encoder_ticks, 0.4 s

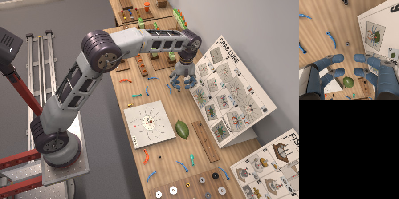R joints -11 36 75 -8 73 31, 941 89 72, -5 -15 -99, 95 -30 0, 20, tips 18 -18 131, 18 18 131, -18 18 130, -18 -18 131. Torso joints 242. Camera 577 -514 929, 18 55 -82, 95 -30 1
1921,2460,2906,1956,2880,2406,20,18,-18,131,18,18,131,-18,18,130,-18,-18,131,242

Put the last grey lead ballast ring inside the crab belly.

1910,2491,2917,1969,2856,2552,20,18,-18,131,18,18,131,-18,18,130,-18,-18,131,242
